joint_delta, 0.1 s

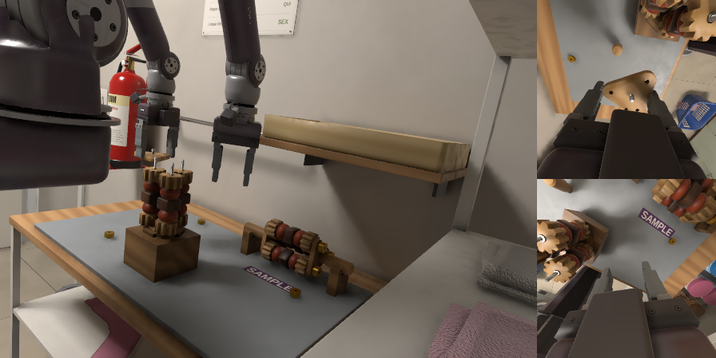R joints -11 28 18 105 5 27 -35, 437 -110 255, 3 4 -100, 66 -75 -1, 54. L joints -2 22 32 93 -1 33 -89, 449 177 254, 1 1 -100, -100 3 -1, 78. Torso joints 870. Base. Camera -109 -621 405, 78 59 -19, 62 -77 14

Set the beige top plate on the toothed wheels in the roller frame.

R569590497459528436463500 L415443507512511543586494 T504 B500500500
